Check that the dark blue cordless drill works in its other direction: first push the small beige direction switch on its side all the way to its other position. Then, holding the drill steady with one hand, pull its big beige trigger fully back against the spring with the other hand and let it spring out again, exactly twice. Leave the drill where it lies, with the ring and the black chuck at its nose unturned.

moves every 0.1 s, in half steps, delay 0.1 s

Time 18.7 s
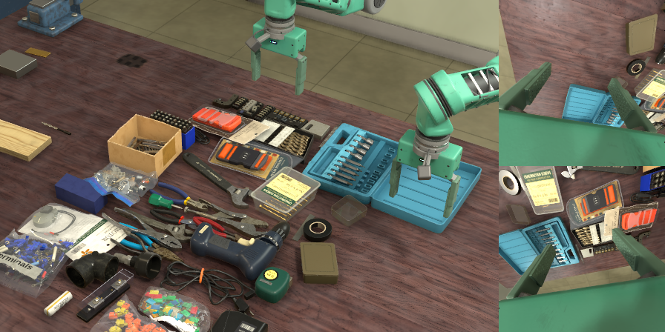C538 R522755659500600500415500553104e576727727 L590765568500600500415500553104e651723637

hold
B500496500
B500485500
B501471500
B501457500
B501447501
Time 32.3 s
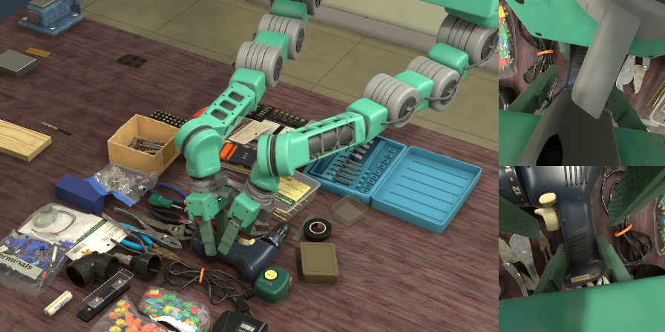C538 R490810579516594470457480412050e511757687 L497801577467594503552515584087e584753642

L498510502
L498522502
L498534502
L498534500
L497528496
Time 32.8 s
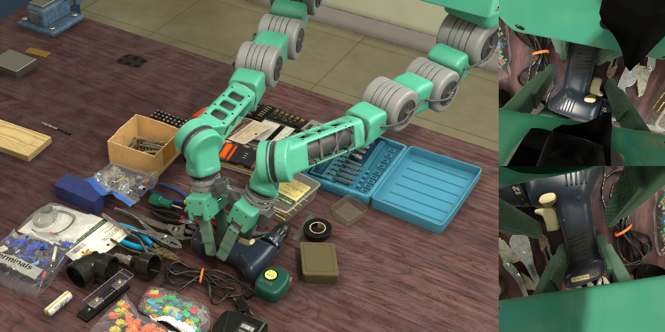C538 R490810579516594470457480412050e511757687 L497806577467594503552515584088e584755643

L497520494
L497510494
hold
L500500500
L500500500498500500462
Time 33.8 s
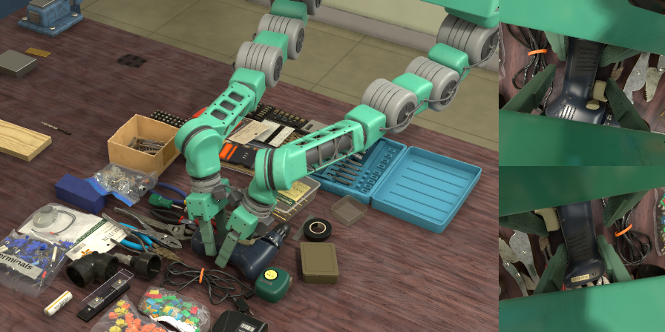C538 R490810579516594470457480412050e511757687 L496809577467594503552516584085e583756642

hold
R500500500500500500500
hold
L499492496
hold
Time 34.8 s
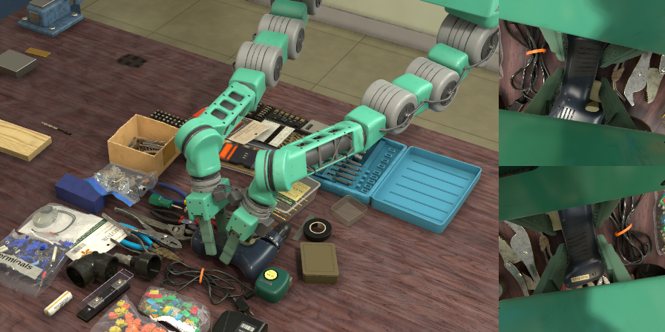C538 R490810579516594470456480413050e511757687 L496810577467594502551516584060e584757643

L500492500500500500528
hold
hold
L500492500502502500500
hold
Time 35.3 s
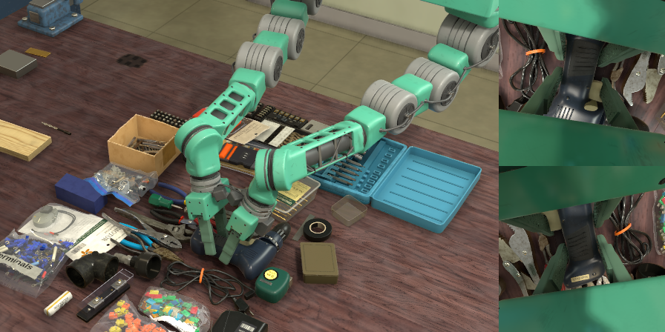C538 R489810579516594469456479413050e511757687 L496810577467594502551516585069e584757643

hold
hold
hold
L502506502
L502504500500500500462
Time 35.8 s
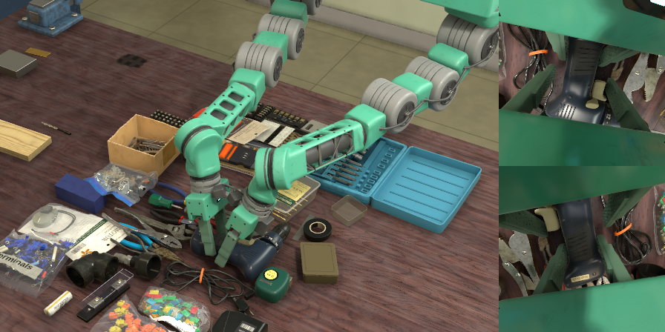C538 R489810579516594470456479412050e511757687 L496809577467594503552516584088e583756642

hold
hold
hold
hold
hold
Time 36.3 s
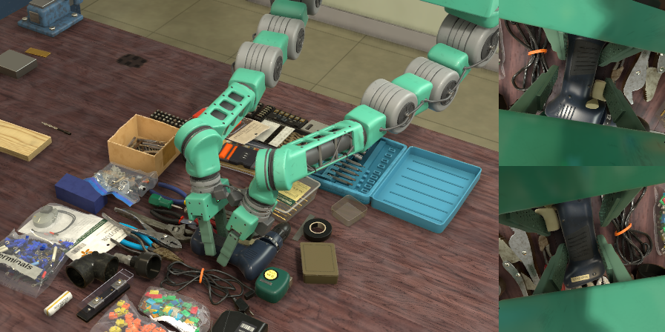C538 R489810579516594470456479413050e511757687 L497810577467594503552515584076e584756642

hold
hold
hold
hold
hold
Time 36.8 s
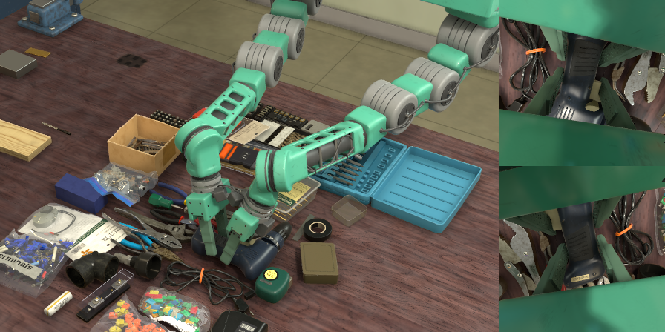C538 R490810579516594470456480413050e511757687 L497810577467594503551516584060e584757643

hold
hold
hold
hold
hold
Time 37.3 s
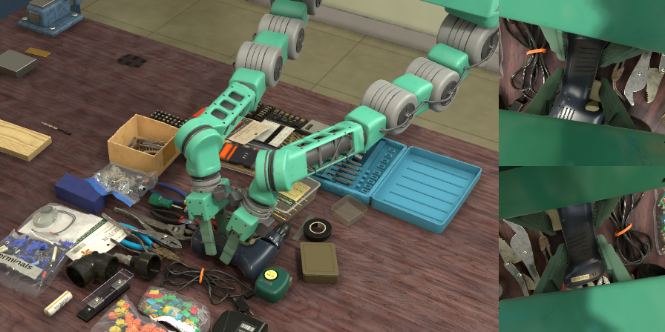C538 R490810579516594470456480413050e511757687 L497810577467594502551516584060e584757643

hold
L500492500500502500528
hold
L500494500
hold
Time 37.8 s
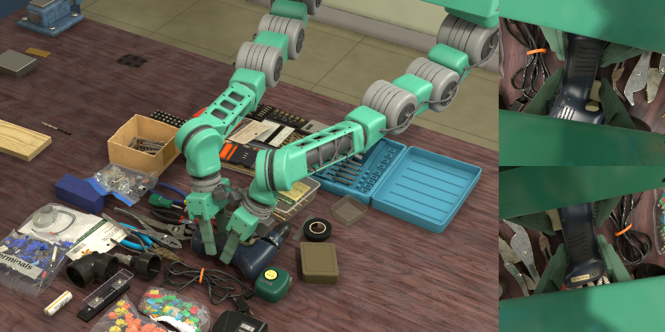C538 R489810579516594470456479413050e511757687 L497810577467594502551516584063e584757643

hold
hold
L502506502502500498500
hold
R502500500500500500513
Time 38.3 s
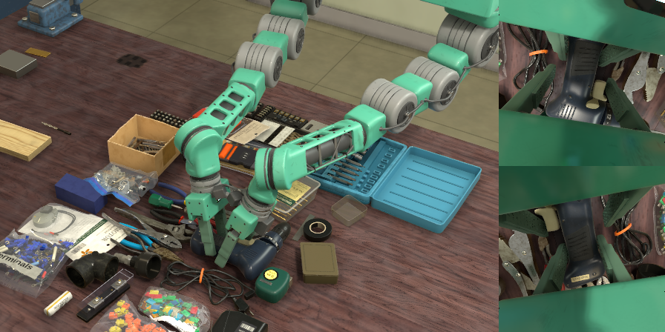C538 R489810579516594470456479412050e511757687 L496809577467594503552516584088e583756642

hold
hold
hold
hold
hold
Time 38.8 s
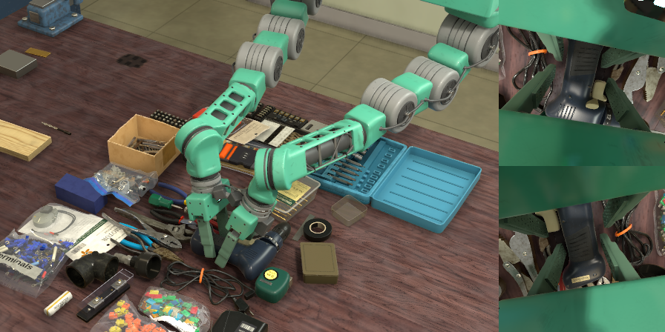C538 R490810579516594470456480412063e511757687 L497809577467594503552516584088e583756642

R498498500
R500490500 L502492500
R498478502 L502480500
R499456506 L506458499
R496440513 L510442500
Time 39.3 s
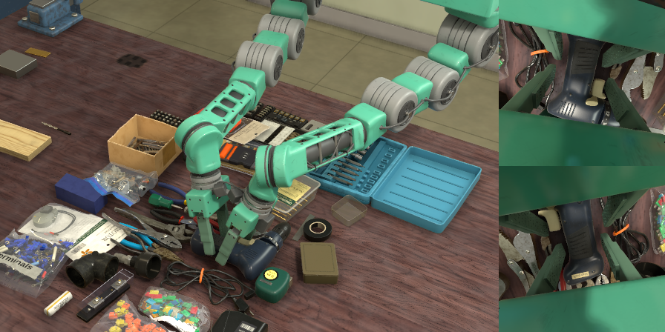C538 R490807579516594470456479412063e511757687 L497807577467594503552516584088e583755642

R497428527 L521428504
R499430541 L532428511
R501436551 L539432512
R500446549 L537444512
R498460535 L528460507
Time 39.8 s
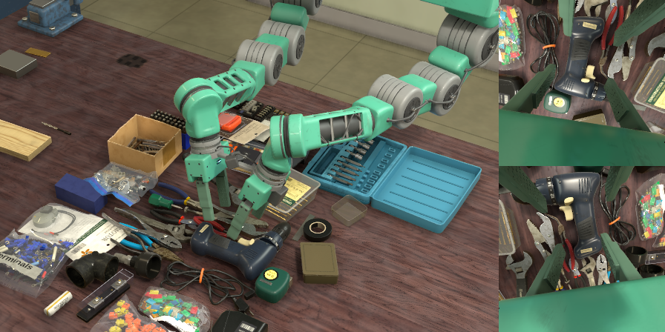C538 R489790588516594469456479413063e511758691 L504789578467594503552516584088e587754643

R499474520 L517474505
R500490510 L509488503
hold
L500500500
hold
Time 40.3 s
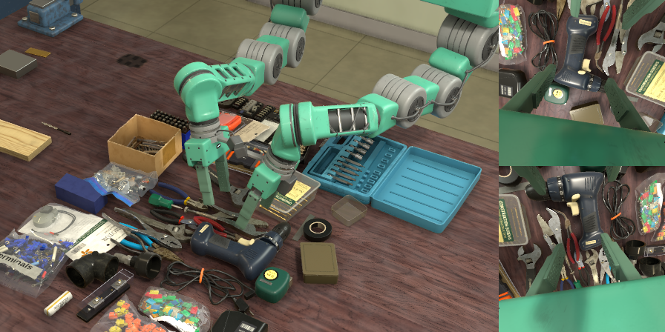C538 R489785592516594470456479413063e511759694 L507784579467594503552516584088e589754644

hold
hold
R500502500
R498502498
hold
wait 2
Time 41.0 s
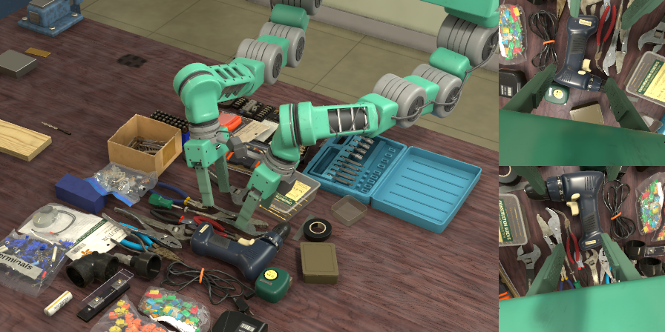C538 R489785592516594470456480412063e511759693 L507784579467594503552516584088e589754644

Le500516498
hold
hold
hold
hold
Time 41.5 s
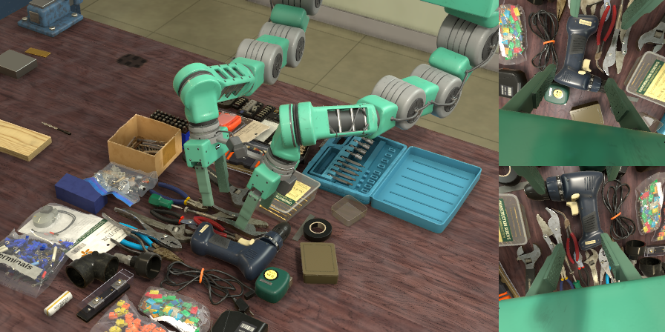C538 R489785592516594470456479412063e511759693 L507784579467594503552516584088e588755644

hold
hold
hold
hold
hold
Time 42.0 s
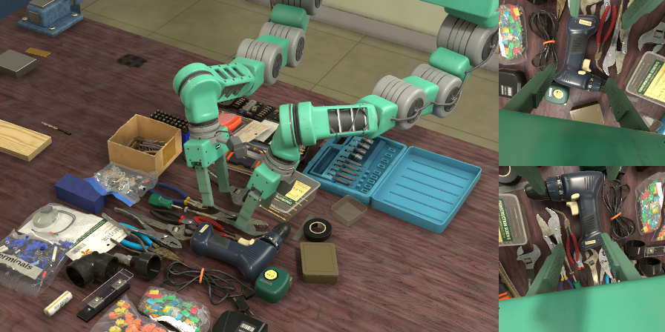C538 R489785592516594470456479412063e511759693 L507784579467594503552516584088e588755644

done
